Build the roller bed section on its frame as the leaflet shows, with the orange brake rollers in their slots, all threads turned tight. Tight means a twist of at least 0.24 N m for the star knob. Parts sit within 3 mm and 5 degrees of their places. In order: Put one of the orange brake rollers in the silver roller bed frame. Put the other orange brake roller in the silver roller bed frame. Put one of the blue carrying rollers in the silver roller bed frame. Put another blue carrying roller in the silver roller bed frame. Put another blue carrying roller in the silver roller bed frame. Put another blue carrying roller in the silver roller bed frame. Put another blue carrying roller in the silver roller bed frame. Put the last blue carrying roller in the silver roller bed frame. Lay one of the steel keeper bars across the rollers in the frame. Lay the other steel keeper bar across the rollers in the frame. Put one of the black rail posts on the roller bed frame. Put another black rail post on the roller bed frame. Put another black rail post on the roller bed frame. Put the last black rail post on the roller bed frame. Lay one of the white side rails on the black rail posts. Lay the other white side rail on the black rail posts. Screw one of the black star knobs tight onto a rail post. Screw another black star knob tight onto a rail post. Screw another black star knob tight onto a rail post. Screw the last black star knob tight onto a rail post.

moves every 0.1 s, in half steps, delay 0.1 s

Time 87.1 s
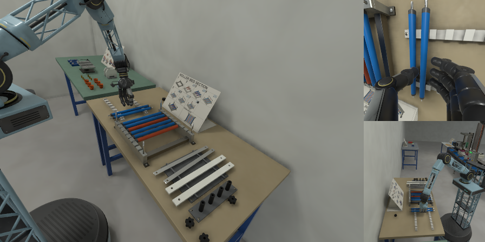C532 R419648529522594473440535571026t500474675i530524678m500524679r470524678e396492478

hold
hold
R503512495
R506528490
R509540488e512522508
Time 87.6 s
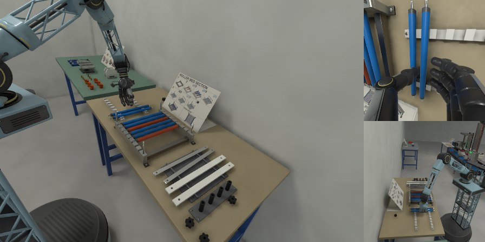C532 R419649529522594473440535572026t500474675i530524678m500524679r470524678e397492478

R509542488e512524509
R508532490502498498500e508518506
R505522493i500498500m500497500r500498500e503512505
Rt500504501i500494500m500494500r500495500e500506502
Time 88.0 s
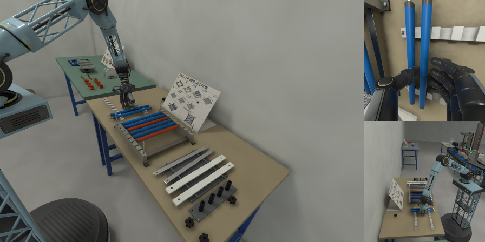C532 R421658527523594473439535571026t500474675i530524678m500524679r470524678e399498480

R502504498
Rt500504500i500494500m500494499r500495500
Rt500499500i500494500m500494500r500495500
Ri500494500m500499500r500495500
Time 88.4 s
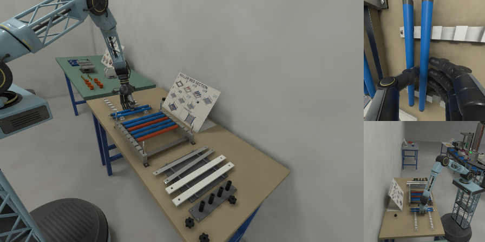C532 R421658526523593473439535571018t500477676i530519678m500518679r470519678e399498480

Rt500502500i500499500m500499500r500499500
Rt500508497i500498498m500497498r500499499
Rt500514495i500495497m500494497r500497498
Rt500516494i500492497m500492497r500494497
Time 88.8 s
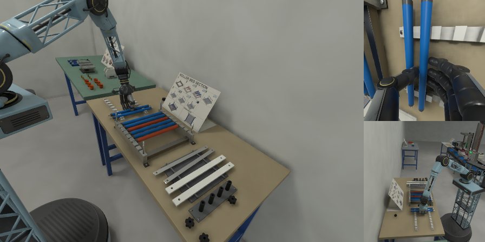C532 R421658526523594473439535571017t500476676i530517679m500517679r470517678e399498480

Ri500492497r500493498
R500492500m500492497r500493498
R500476500
R500450500
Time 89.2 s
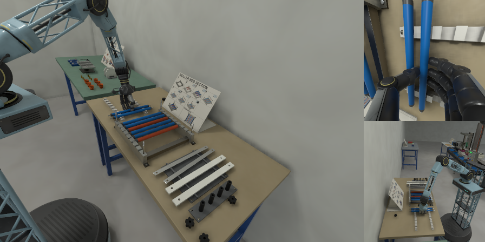C532 R421658526523594473439535571015t500478675i530517678m500517678r470517678e399497479

R503426497
R513408485500500502500
R529400465
R547404444503502503500
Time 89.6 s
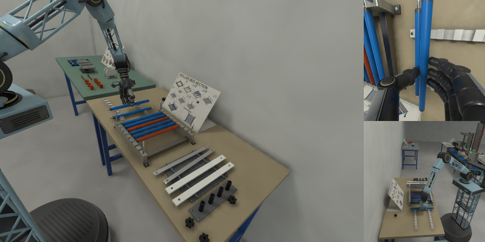C532 R422645525523594474439535571015t500478675i530517678m500517678r470517678e398488473

R561418426506502507500
R571434414510500510500
R577450406511500512500
R579462404513500513500e521448413
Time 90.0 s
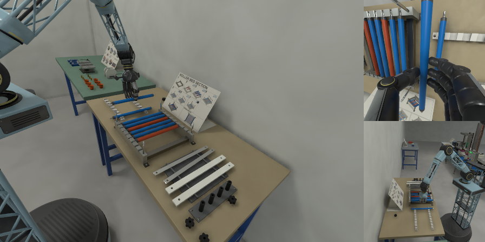C532 R436626509518596479438527573015t500478675i530517678m500517678r470517678e405469450

R582474401516502515500e506454427
R582480401520502516500e511462430
R582488401521500518500e526476426
R581494405523500519500e540488425
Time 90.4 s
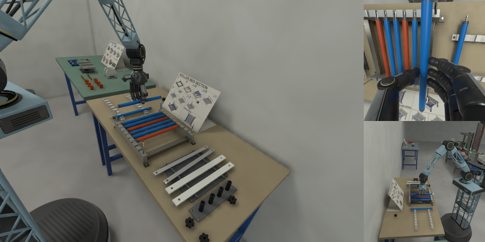C532 R450622492509599490436514576015t500478675i530517678m500517678r470517678e406462438

R577504408523500519500e550500425
R576508409523500519500e559510427
R577516406523500519500e566522429
R579522406523500519500e569532435
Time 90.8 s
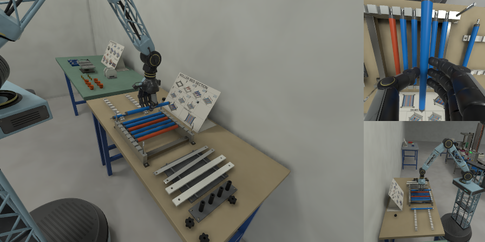C532 R466622473495600505436493576015t500478675i530517678m500517678r470517678e416461423

R574532409522500517500e572542440
R568538419520500516500e577550435
R558546431517500512500e575556434
R547552444512500509500
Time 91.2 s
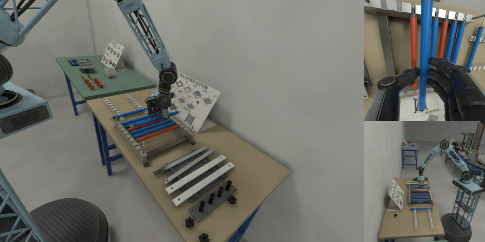C532 R481628455482596521438473574015t500478675i530517678m500517678r470517678e431469410

R530552460508500506500
R515546478
R506536490
R502526498
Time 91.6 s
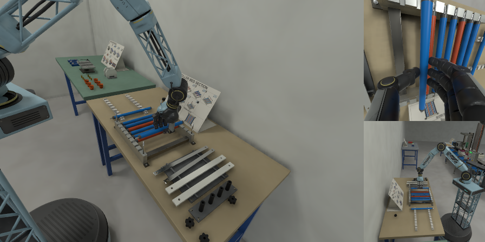C532 R489639447477594527440465572015t500478675i530517678m500517678r470517678e442480401

R500514500
R500504500
hold
hold
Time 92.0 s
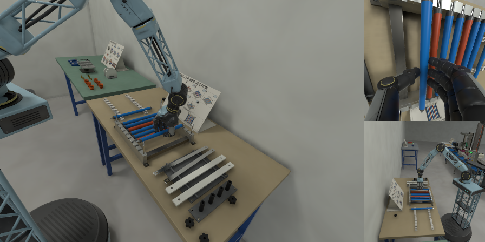C532 R489642446477594527440465572015t500478675i530517678m500517678r470517678e444482401

hold
R500510502
R499520504
R499528506
R501530504t500510497i500494498m500494498r500494498
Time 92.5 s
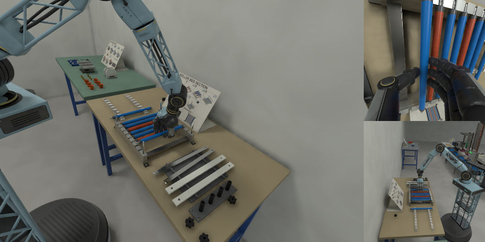C532 R489646447477594527440465572015t500478675i530517678m500517678r470517678e446485402

R500524500t500503499i500498499m500498499r500498499
R500516498t500499500i500501500m500501500r500501500
hold
Ri500501500m500501500r500501500
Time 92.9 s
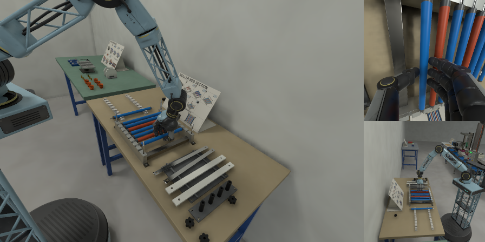C532 R489650447477594527440465572018t500476676i530518678m500518678r470518678e448488402

Rt500499500i500501500m500501500r500501500
Ri500502500m500502500r500502500
Rt500499499i500502500r500502500
Ri500503500m500503500r500502500
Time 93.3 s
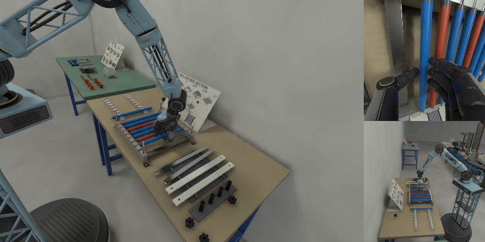C532 R489650447478594527440465572020t500476676i530519678m500519678r470519678e448488402

Rr500502500
R500498500t500501500r500502500
R503486497r500502500
R505470495t500500501i500504500m500504500r500503500
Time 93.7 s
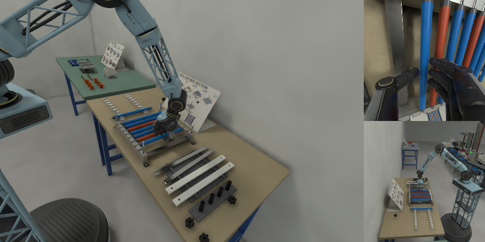C532 R489649447477594527440465572021t500476675i530520678m500520678r470521678e448488402

R505452495i500504500m500504500r500503500
R498440500t500498500i500503500m500503500
R481438523497500497500i500501500m500501500
R459448546493500495500t500499500e449448545
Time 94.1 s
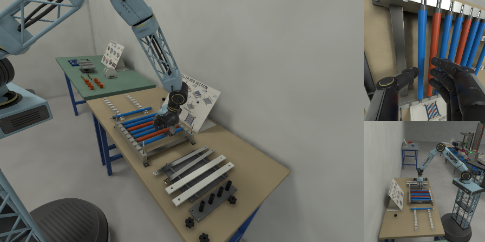C532 R489639447478594527440465572026t500475676i530524678m500524678r470523678e444482400

R439460574490500492500e438450572
R426472591488500491500e435454583
R418482599485500489500e442464571
R415490602485498489500e452474558
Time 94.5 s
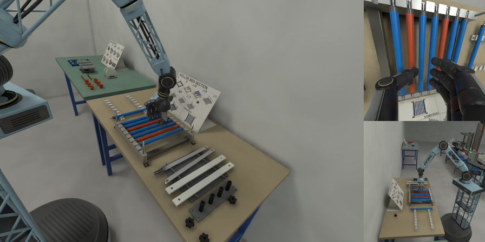C532 R474631464485597518438476574027t500474676i530524678m500524678r470524678e429469416

R417496601485500489500e459484555
R417502601485500489500e462492560
R415506602487500489500e465500563
R415510602488500491500e470508566
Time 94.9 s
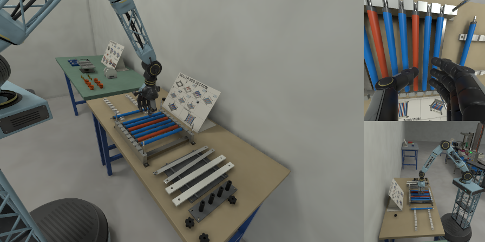C532 R459631482492599509436488576026t500474676i530524678m500524678r470524678e423467424

R416516599490500492500e480518564
R420520598492500492500e486524563
R421526594494500493500e479528570
R424528591495500497500e469528579
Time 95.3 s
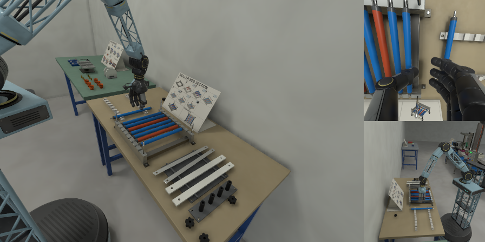C532 R440636505499600502435498576026t500474676i530524678m500524678r470524678e416472442

R437532576498500498500e469530573
R452532558
R469532534
R482532519
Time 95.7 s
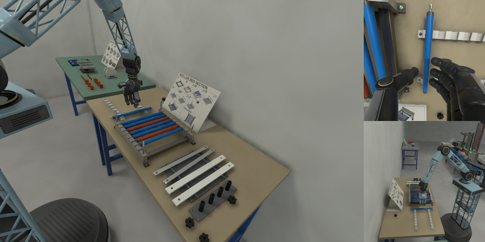C532 R429642517499600500435500576026t500474676i530524678m500524678r470524678e412477453

R494528510
R499520504
hold
R500502498
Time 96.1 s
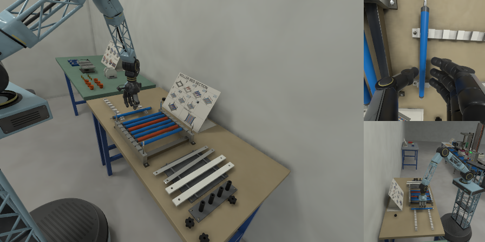C532 R428647519499600500435499576026t500474676i530524678m500524678r470524678e412481457

hold
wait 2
R502514498
R501530494498500498500
R501544496
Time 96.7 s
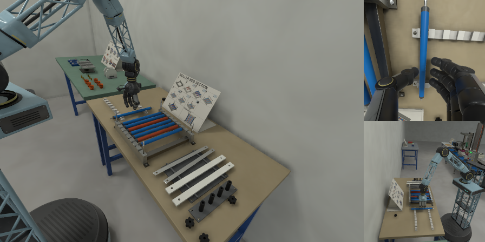C532 R428648518499600501435499576026t500474676i530524678m500524678r470524678e412481458

R500544498
R502536498
R502522500t500501500i500499500m500498500r500499500
R500512500t500505500i500495500m500495500r500495500
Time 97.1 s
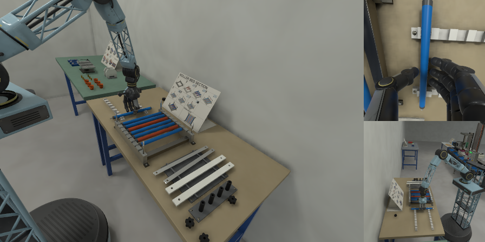C532 R428656518500600499435500576026t500474676i530524678m500524678r470524678e413487462

hold
Rt500505500i500495500m500495500r500495500
R500500500t500499500i500495500m500495500r500495500
Rt500499500i500495500m500495500r500499500
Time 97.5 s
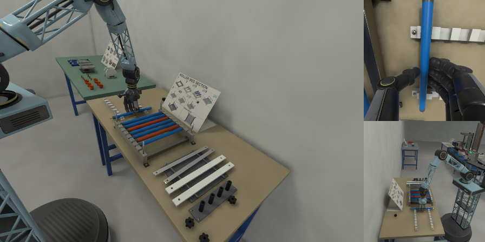C532 R428658518500600499435500576018t500478676i530519678m500519678r470519678e413488463

Rt500504499i500499500m500499500
Rt500511497i500498499m500498499r500498499
Rt500516495i500496498m500496498r500494498
R500498500t500515494i500494497m500494497r500493497
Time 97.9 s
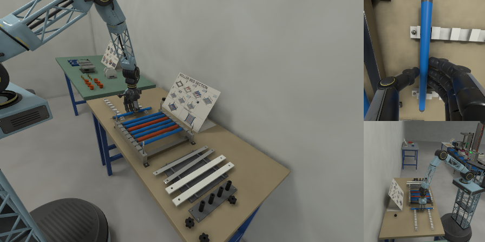C532 R428658518500600499435500576017t500478676i530518678m500518679r470519678e413488463

R500484500t500515494i500492497m500492497r500491497
R500464500m500491497
R500436500
R500416498
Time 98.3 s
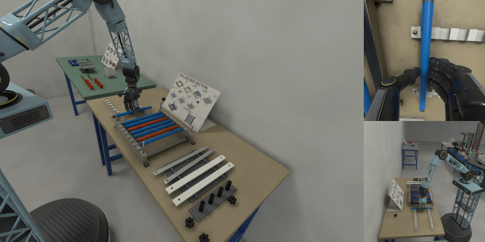C532 R429655518500600499435500576015t500480676i530518678m500518678r470518678e413486461

R509402488
R521400475500500502500
R540410452503500503500
R558426431
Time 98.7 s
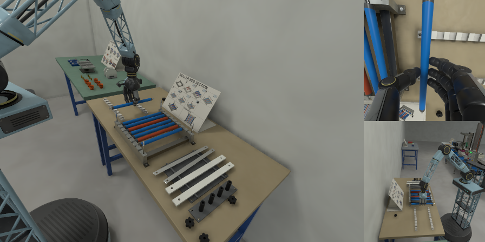C532 R431634514500600500435500576015t500480676i530518678m500518678r470518678e410470446

R571446416503500505500
R576462409506500507500e529472413
R582478401508500506500e522478427
R582488399508500508500e517486441
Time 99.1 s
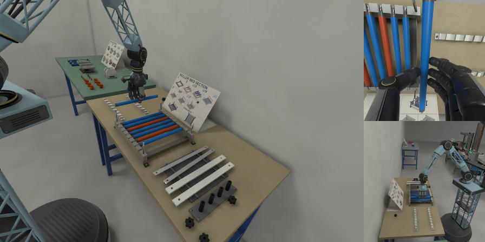C532 R446623497497600504435495576015t500480676i530518678m500518678r470518678e415463428

R583498399510500510500e521494448
R585504398510500510500e528502453
R582510401510500510500e534510459
R575514407510500510500e538518460
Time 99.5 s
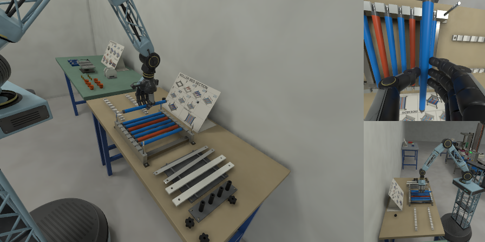C532 R463623477490599511436485575015t500480676i530518678m500518678r470518678e421463418

R572520412512500509500e550526448
R574524411512500509500e560534431
R577530408512500509500e568544421
R577534408510500510500
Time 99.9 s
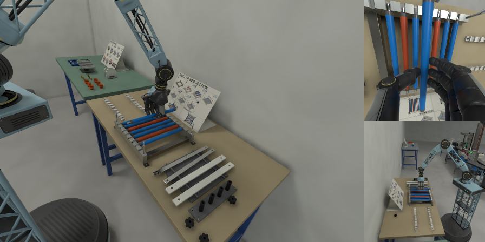C532 R476627461483597519437475574015t500480676i530518678m500518678r470518678e429468409

R569538414510502508500
R556540430507502505500
R541538447505500503500
R526536469
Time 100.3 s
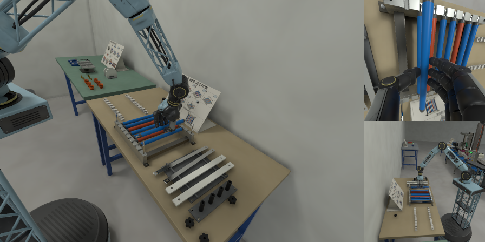C532 R491635444478594526440466572015t500480676i530518678m500518678r470518678e442478394

R514532482
R505524495
R500514498
hold
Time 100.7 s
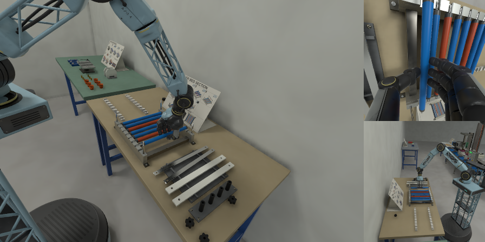C532 R495642439477594526439465571015t500480676i530518678m500518678r470518678e448485391

hold
hold
hold
R500510502
R501522504502500500500
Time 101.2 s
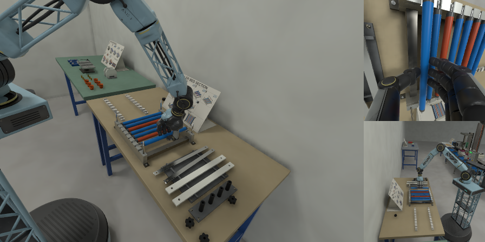C532 R495642439477594526439465572015t500480676i530518678m500518678r470518678e447485391

R501530504
R500530500t500511496i500494498m500494498r500494498
R500522500t500504499i500498499m500498499r500498499
R498516500t500499500i500501500m500501500r500501500
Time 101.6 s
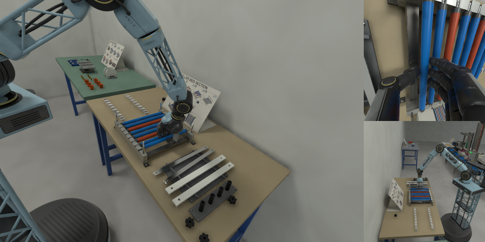C532 R495649440477594527439465571015t500479676i530518678m500518678r470518678e451490391

hold
Rt500500499i500501500m500501500r500501500
Rt500499500i500501500m500501500r500501500
Rt500499500i500503500m500503500r500503500
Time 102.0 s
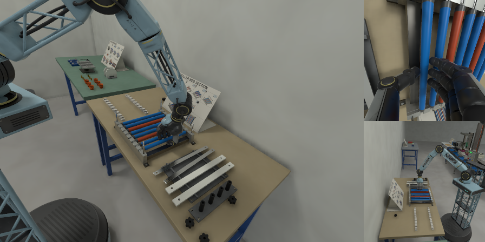C532 R495650440477594527439465571018t500478676i530519678m500519678r470519678e451491391

Rt500499500
Ri500503500m500503500r500503500
Ri500503500m500503500
R500498500i500503501m500503501r500503501
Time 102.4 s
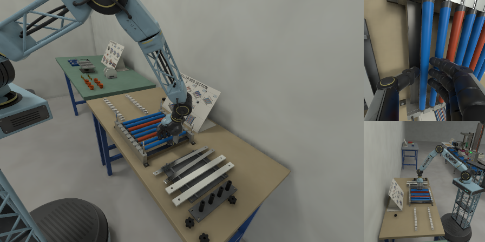C532 R495650440477594527439465571020t500477676i530520677m500520678r470521678e451491391

R503486497i500503501m500503501
R508470492t500498500i500505501m500505501r500504501
R518452479498500498500t500497500i500503500r500503500e479470499
R531442466495500497500i500501500m500502500r500501500e475466500
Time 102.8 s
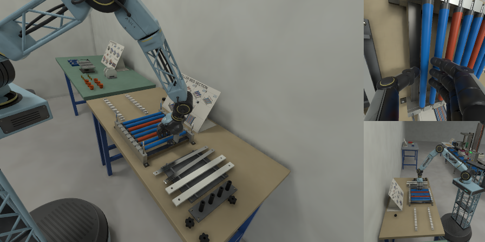C532 R496647439477594527439465571024t500476676i530523678m500523678r470523678e450489390

R554448449490502490500e479470507
R571466432482502486500m500499500
R573488432475500481500
R566508440472500478500
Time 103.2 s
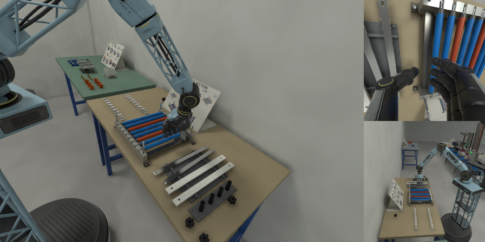C532 R508637427485597519438476575028t500474676i530525678m500525678r470524678e445483393

R553524453473500480500
R541536462478500483500
R525544476485500487500
R513542487490500492500
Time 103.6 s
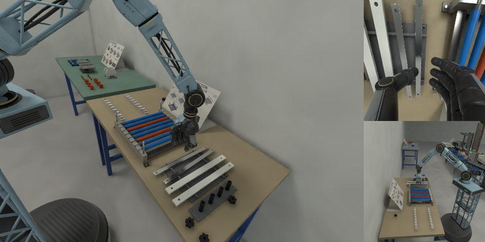C532 R518641418497600504436495577028t500473676i530524678m500525678r470524678e446485400

R503532497
R500524500
hold
hold
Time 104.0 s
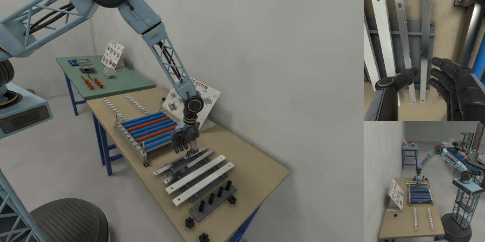C532 R520648416500600500436500577028t500473676i530524678m500525678r470524678e448489403

hold
hold
hold
R498516500
R498532500
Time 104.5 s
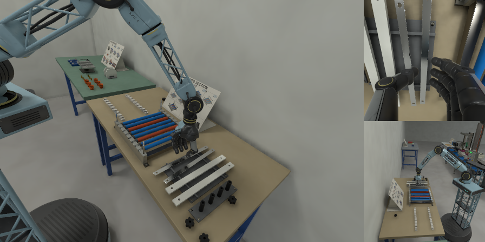C532 R520649416500600500436500577028t500473676i530524678m500525678r470524678e449490404

R498546500
R500546500
R498536500502500500500
R500526500
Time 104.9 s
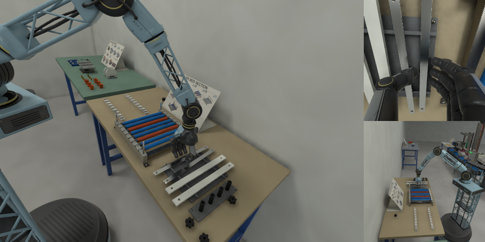C532 R520657416500600500436500577028t500473676i530524678m500525678r470524678e452495404

R500512500
hold
Rt500503500i500497500m500496500r500496500
Rt500505500i500495500m500495500r500495500
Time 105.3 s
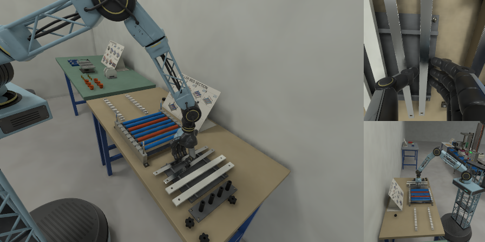C532 R520659416500600500436500577027t500474676i530524678m500524678r470524678e453497403

Rm500495500r500495500
Rt500505500i500495500m500495500r500494500
Rt500505500i500495500m500495500r500495500
Rt500501500i500495500m500495500r500499500
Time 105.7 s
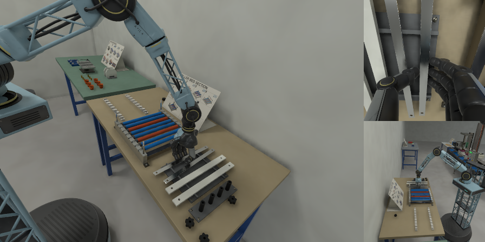C532 R520659416500600500436500577020t500477676i530519678m500520678r470519678e453496403

R498506500t500502499i500500499m500499499r500498499
Rt500507497i500498498m500497498r500496498
Rt500513495i500495498m500495497r500493497
Rt500517494i500492498m500492497r500491497
R498504500500500502500
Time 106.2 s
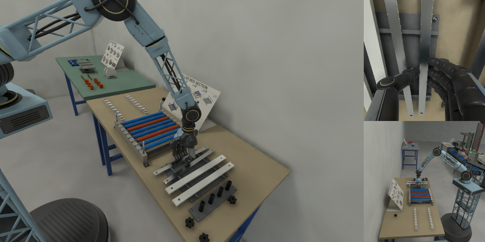C532 R520659416500600500436500577017t500478675i530518677m500518678r470517678e453496404

R498502500i500493498
Rt500515495
R498500500
hold
hold
R498498500
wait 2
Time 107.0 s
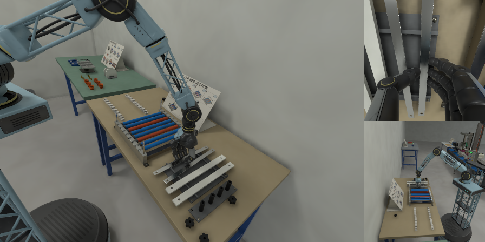C532 R520659416500600500436500577016t500478676i530518678m500518678r470517678e453496403

hold
hold
hold
R500498498
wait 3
R500482502e492488508
R499464506500502500500
